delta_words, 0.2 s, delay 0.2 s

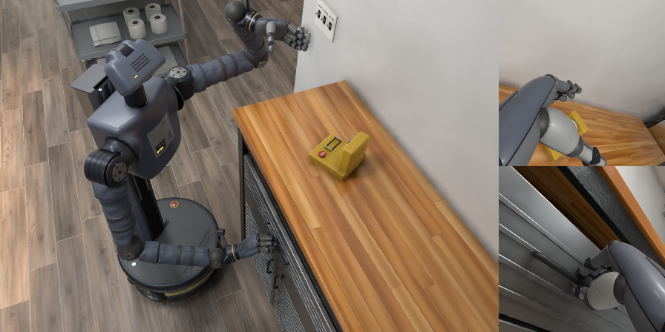R 92 1334 720, 93 34 16, 34 -94 6, 0, tips 15 42 123, 22 53 126, 5 57 125, -12 60 121, -27 51 109. L 121 721 1062, 34 20 -92, -94 -2 -35, 96, tips 15 12 123, 21 -106 124, 4 -106 125, -13 -107 122, -28 -104 102. Camera 2108, 0 78 63, 100 0 0

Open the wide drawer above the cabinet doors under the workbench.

R left 42 near 15 tipaway 0t505535479i497476488m500490495r500495498l500500500 L left 2 up 1 near 1 tipaway 0
